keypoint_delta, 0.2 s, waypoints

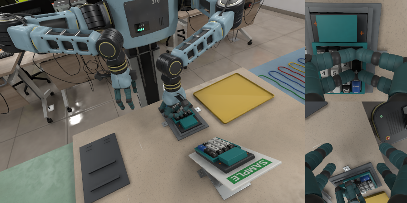R -146 408 425, 0 100 0, 4 0 100, 70, tips 19 -43 131, 19 43 131, -19 43 131, -19 -43 131. L 33 501 394, 7 98 -16, -92 0 -39, 0, tips 19 6 108, 19 -7 108, -19 -10 110, -19 10 109. Base. Camera 543, -9 72 69, 99 13 0

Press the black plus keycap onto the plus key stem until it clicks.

R500500500500500500500500500t500499499i500501500m500500500r500500500 L501511499t500499499i500501499m500504497r500497498 B500500500
